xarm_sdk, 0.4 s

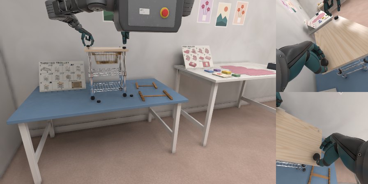R 429 18 476, 0 0 -100, 95 -31 0, 42, tips 14 19 125, 24 75 125, 6 75 125, -10 40 66. L 618 297 447, 0 -1 -100, -8 100 -1, 35, tips 16 -22 124, 25 -71 125, 6 -72 126, -10 -41 58. Base. Camera -856 325 529, 89 -30 -34, -31 -95 2
right.set_servo_cartesian([429.3, 18.0, 475.6, 179.8, 0.1, 71.8])
right.set_gripper_position(369)
right.move_thumb(14.4, 18.5, 124.7)
right.move_index(23.7, 75.0, 125.1)
right.move_middle(6.4, 75.3, 125.3)
right.move_ring(-9.9, 40.5, 66.2)
left.set_servo_cartesian([618.3, 297.1, 447.0, -179.6, 0.2, -175.6])
left.set_gripper_position(309)
left.move_thumb(15.5, -21.5, 124.5)
left.move_index(24.6, -71.3, 125.5)
left.move_middle(6.3, -71.6, 125.8)
left.move_ring(-10.2, -41.3, 58.1)
base.move(0.0, 0.0, 0.0)

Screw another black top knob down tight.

right.set_servo_cartesian([428.5, 18.5, 475.4, 179.8, 0.2, 71.8])
right.set_gripper_position(370)
right.move_thumb(14.7, 18.2, 124.3)
right.move_index(23.7, 75.1, 125.1)
right.move_middle(6.4, 76.0, 125.2)
right.move_ring(-9.9, 40.4, 65.5)
left.set_servo_cartesian([617.5, 297.6, 446.4, -179.4, -0.2, -132.6])
left.set_gripper_position(324)
left.move_thumb(15.6, -20.8, 124.5)
left.move_index(24.6, -71.9, 125.5)
left.move_middle(6.3, -73.3, 125.8)
left.move_ring(-10.2, -40.3, 64.6)
base.move(0.1, -0.2, 0.0)
